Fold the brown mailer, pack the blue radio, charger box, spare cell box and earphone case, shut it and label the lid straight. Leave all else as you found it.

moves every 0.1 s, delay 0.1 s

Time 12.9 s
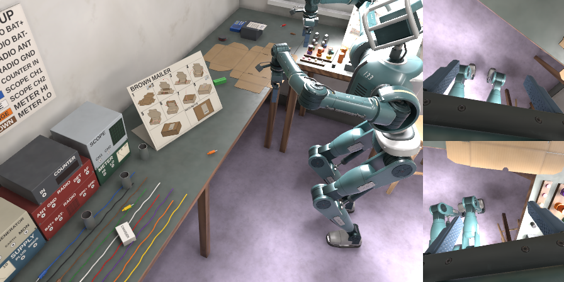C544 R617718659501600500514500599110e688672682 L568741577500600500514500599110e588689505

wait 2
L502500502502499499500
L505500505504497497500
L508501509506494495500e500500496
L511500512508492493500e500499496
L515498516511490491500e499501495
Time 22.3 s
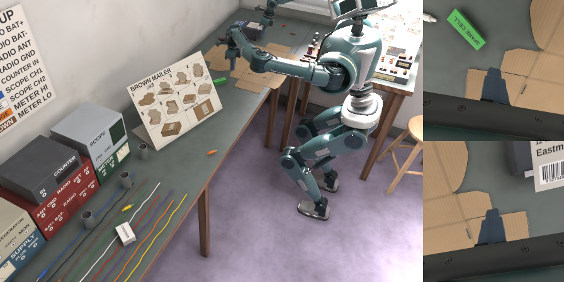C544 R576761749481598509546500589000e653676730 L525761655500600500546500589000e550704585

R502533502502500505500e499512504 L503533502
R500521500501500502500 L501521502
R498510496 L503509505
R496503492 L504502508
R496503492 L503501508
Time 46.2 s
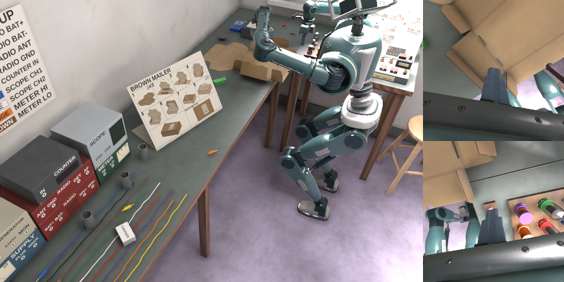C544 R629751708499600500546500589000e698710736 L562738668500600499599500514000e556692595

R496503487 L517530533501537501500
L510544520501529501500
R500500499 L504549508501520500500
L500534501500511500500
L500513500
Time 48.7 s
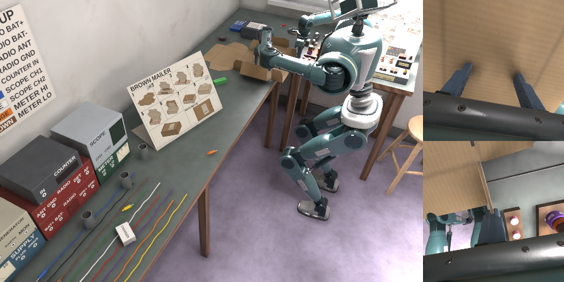C544 R624765701499600500546501589000e690717737 L570772682500600500589500454072e563711608

R488481507
R484481510
R479482512
R475486513
R473490514
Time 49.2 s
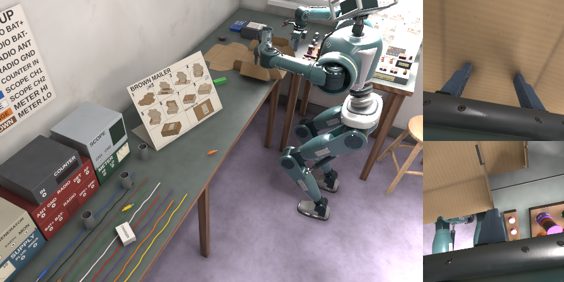C544 R618755704500600500545500589000e684717738 L570772682500600500589500455072e564711608

R472495515
R471500515e480500500
R472505515e481501499
R473509515
R475512513
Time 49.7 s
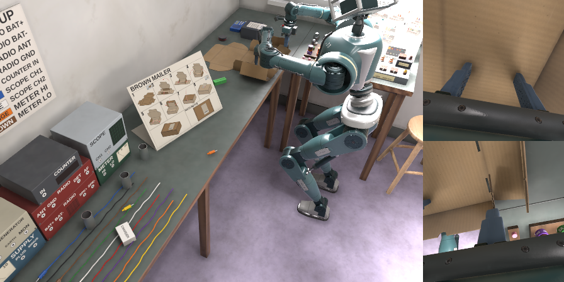C544 R604753711500600500545500589000e672718738 L570772682500600500589500455072e564711608

R484510509
R493504504
R497490502e499489502
R494477503e495478503
R481474511500500501500e486478501
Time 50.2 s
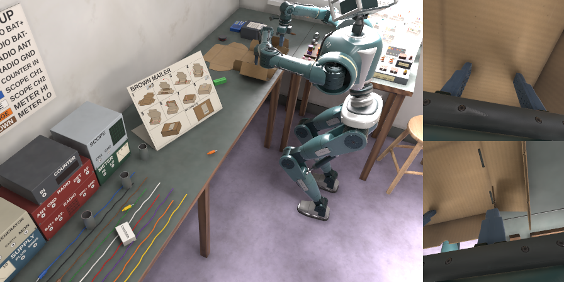C544 R599752714499600500545500589000e668718737 L570772682500600500589500455072e564711608

R466479518e476481498
R456489523501500502500e469483495
R452497525502500503500
R450501526502500504500
R450502526502500504500
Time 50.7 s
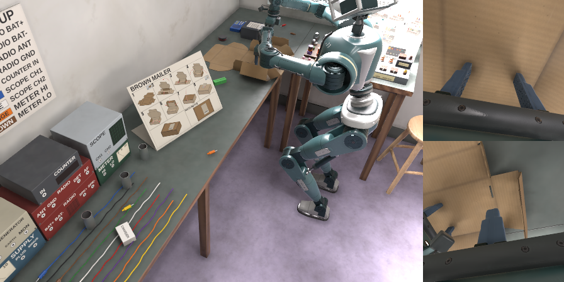C544 R579744723496600502545500589000e655708736 L570772682500600500589500455072e564711608

R450503526502500504500
R451505525502500503500
R455513523502500503500
R462525519502500503500
R477540512
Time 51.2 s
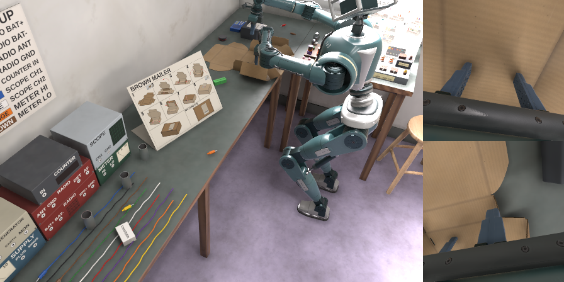C544 R555747736491599504546500589000e635707727 L570772682500600500589500455072e564711608

R492548505501500502500
R499535502
hold
hold
hold
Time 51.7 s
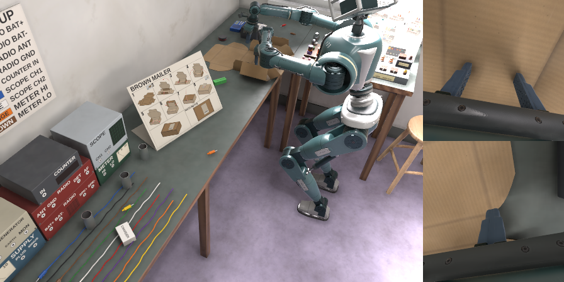C544 R552761737488599506545500589000e632714724 L570772682500600500589500455072e564711608

R500503501
hold
R499506501
R498512501
R498518501
R498520501500499500500
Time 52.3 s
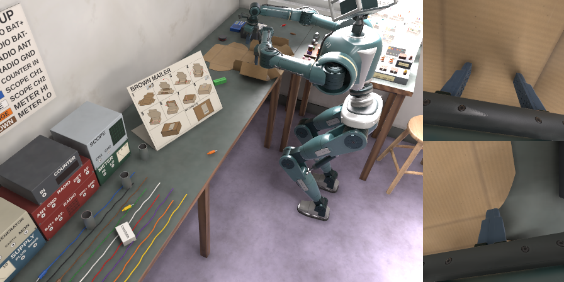C544 R552764737488599505546500589000e632715724 L570772682500600500589500455072e564711608

R501515500
R506507497
R508497496
R507488497
R508484497
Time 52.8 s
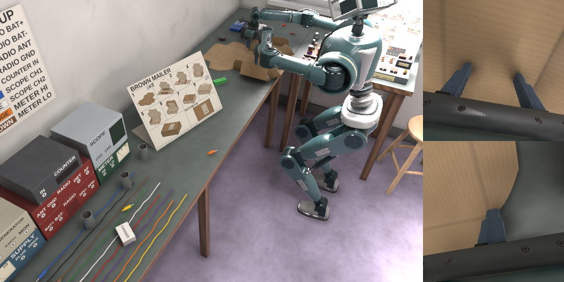C544 R554768736488599506545500589000e635717725 L570772682500600500589500455072e564711608

R509482497
R513482495500500500500
R517481493501500501500 L499515500500499500500
R520483491502500503500e527494514
R522485490503500505500
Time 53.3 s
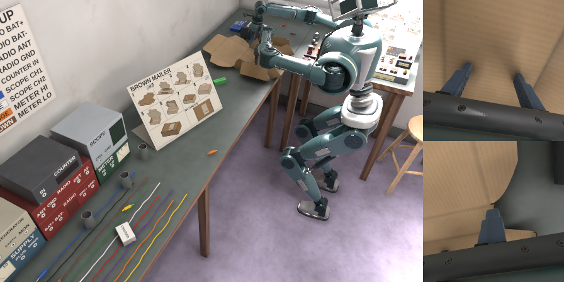C544 R559758734486599507545500590000e641715729 L570772682500600500589500454072e564711608

R524489489503500506500
R526494488503500506500
R526498488503500506500
R525502488502500506500
R525508488502501504500
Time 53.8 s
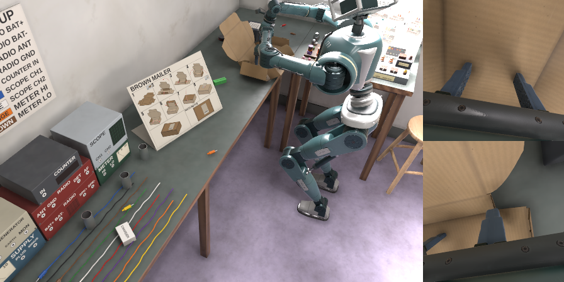C544 R572752727472595514544500590000e661714737 L570772682500600500589500454072e564711608

R525513488501501502500
R519513490500500500500
R509509496
hold
R500503501
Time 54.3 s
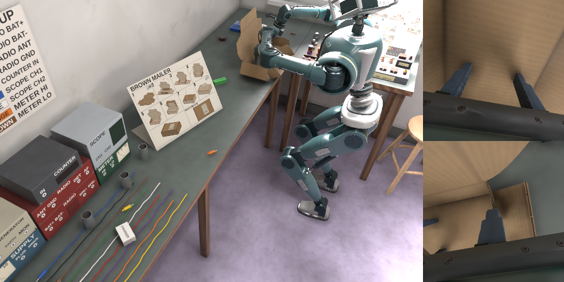C544 R581755722468594516545500589000e669715738 L570772682500600500589500454072e564711608

hold
hold
hold
R502504499
R504505497
R506507496
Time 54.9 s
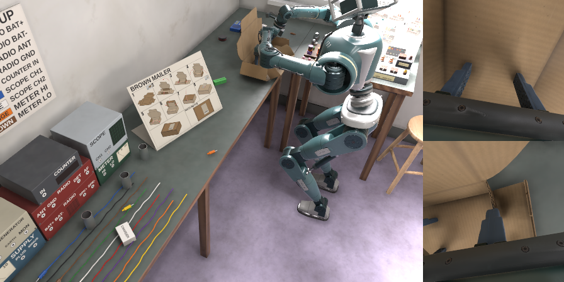C544 R582755722469594516545500589000e669715738 L570772682500600500589500454072e564711608

R505507497
R503506499
hold
hold
R500503501
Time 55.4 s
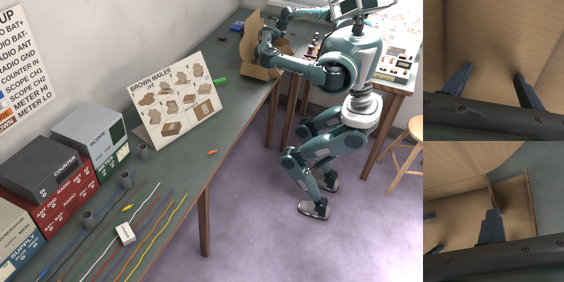C544 R584757720469594516545500589000e671716738 L570772682500600500589500454072e564711608

hold
hold
R502505499
R504507497
R504506498
R501504500
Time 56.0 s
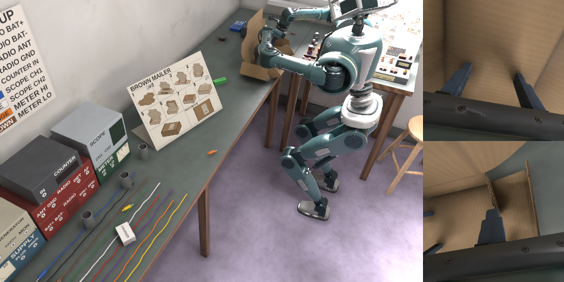C544 R586758719469594516545500589000e672716738 L570772682500600500589500454072e564711608

hold
hold
R498505501
R498507501 L499512500
R498508501 L500500500
L501486499500500500500
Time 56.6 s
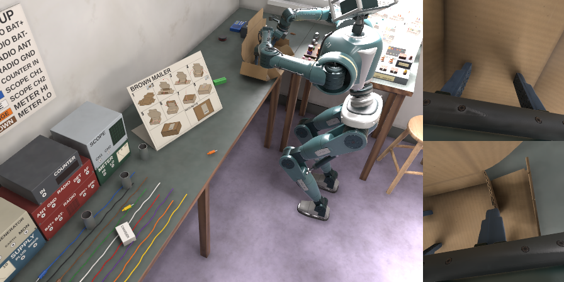C544 R586759719469594516545500589000e672716738 L570772682500600500589500454072e564711608

L505475493
L509470485e488481485
Re499499500 L512473479
L512473478
L512474478
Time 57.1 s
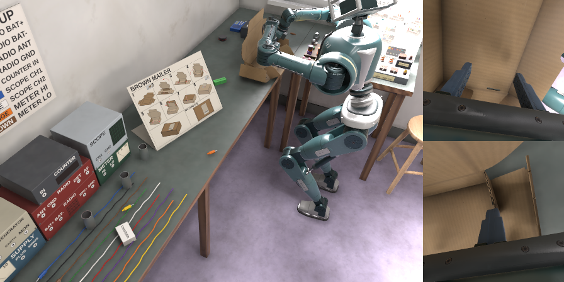C544 R586759719469594516545500589000e672716738 L574760676500600501589500454072e560704603

L511476476
L507480473
L503485470
L499495469
L497503472
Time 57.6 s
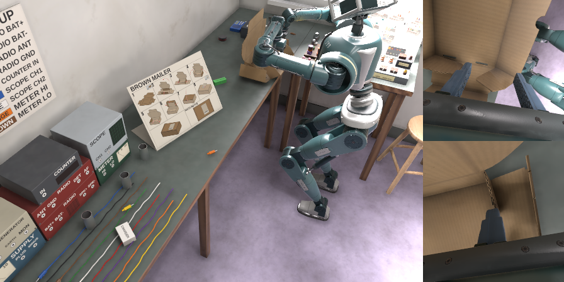C544 R586759719469594516545500589000e672716738 L578749662500600501589501454072e554698592

L496511481
L497515490
L494512499
L489505505
L484501509
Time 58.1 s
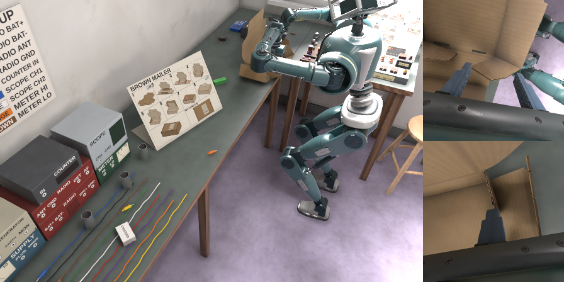C544 R586759719469594516545500589000e672716738 L576753655500600501589500454072e550701584

L482499511
L480499512
L479501512e502497505
L479504511
L480506511
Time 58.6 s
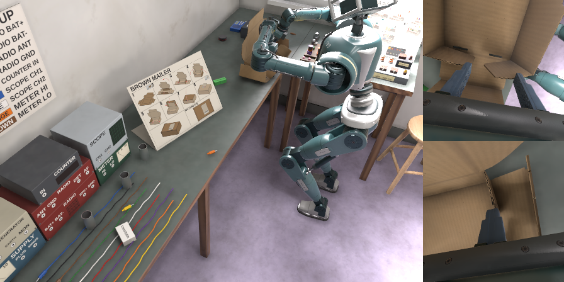C544 R586759719469594516545500589000e672716738 L566753660501600500589499454073e551701587

L481509511
L482511510
L488511506
L495509503
hold
